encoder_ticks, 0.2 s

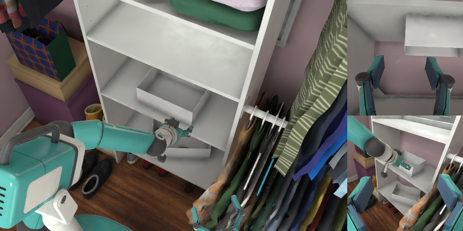R joints 61 -29 134 71 95 48, 307 -262 1032, 74 67 -7, 67 -73 15, 96. L joints -37 35 105 -91 40 103, 589 -26 844, 79 0 -62, 0 100 0, 65. Torso joints 323. Camera -43 -317 1937, 50 25 -83, 47 -88 1
2746,1723,3573,2851,3130,2591,96,1627,2445,3240,1017,2506,3216,65,323

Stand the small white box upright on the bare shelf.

done
